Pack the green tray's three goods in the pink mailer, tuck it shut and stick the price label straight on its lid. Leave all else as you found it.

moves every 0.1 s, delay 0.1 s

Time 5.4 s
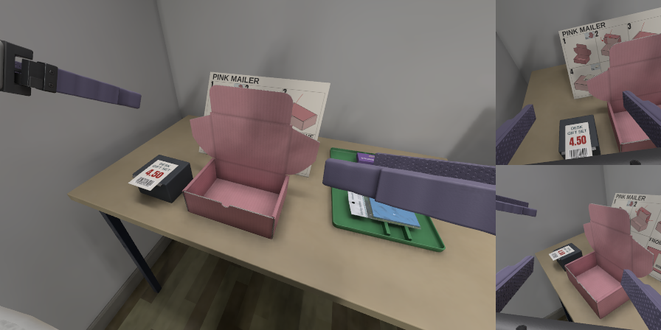C537 R530536297434529569575534557128e603585240 L438529339529550582593507463128e370552275 E522537

hold
B504500506
B514500521
B525501539
L499501502 B533502551
R499500501 B535502552
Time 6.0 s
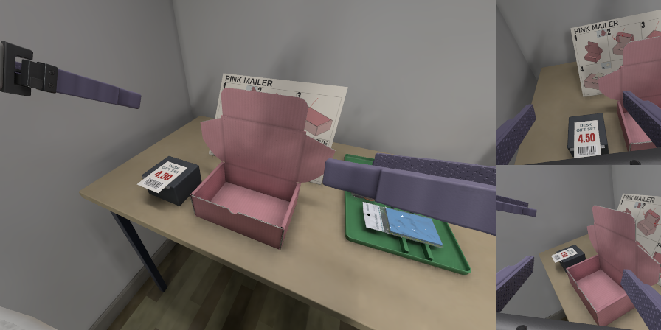C537 R530536297434529569575534557128e603585240 L438529339529550582593507463128e370552275 E522537

B529501544
R500500500 B518500528
L500499498
L501499498
hold
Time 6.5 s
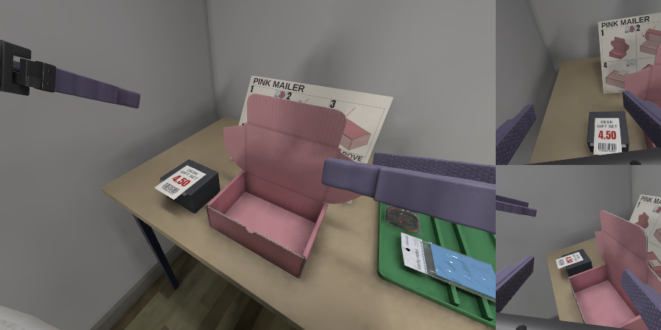C538 R530536297434529569574534558128e603585241 L438529339529550582593507463128e370552275 E522537

R501500500
L500501501
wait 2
E499500
E486502
E460505
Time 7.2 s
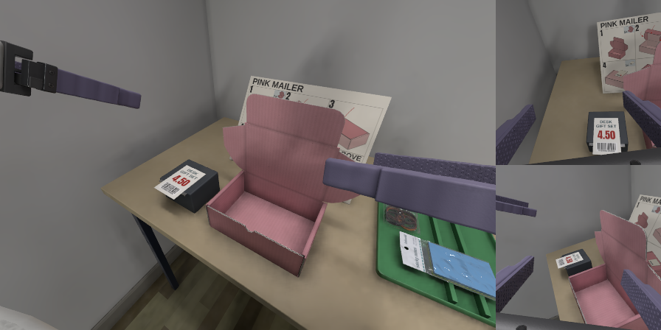C537 R530536297433529569574534558128e603585241 L437529339529550582593507463128e369552275 E522537

E432509
E418511
E428510
E454506
hold
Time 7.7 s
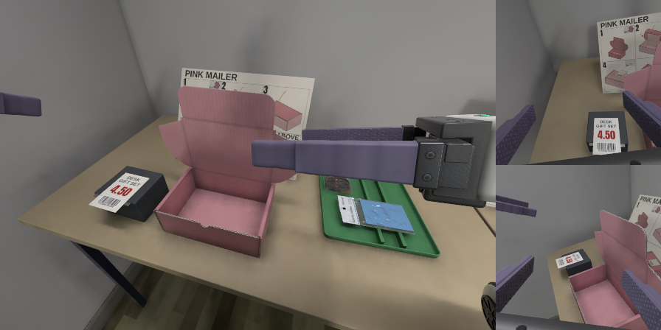C540 R508535303415529545553534578128e595585273 L407528315502550587600507494128e362551233 E504540

hold
hold
hold
hold
hold
R517513508501497495484
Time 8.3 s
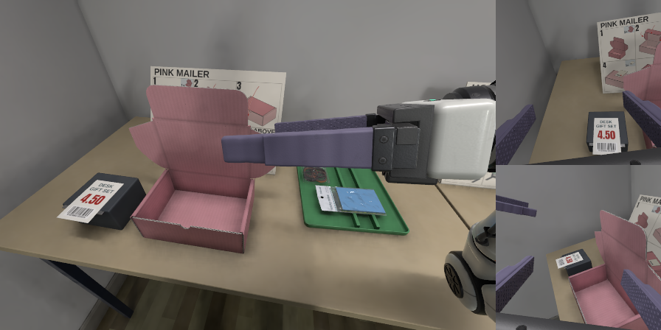C540 R502535304412529538547534582128e591584280 L400528308495550587600507501128e362551223 E500540

R533526515502494491500
R540531518502492489500
R539531518501492489500e517505481
R539532518501493489500e514502485
R540532518502493488500e514499488
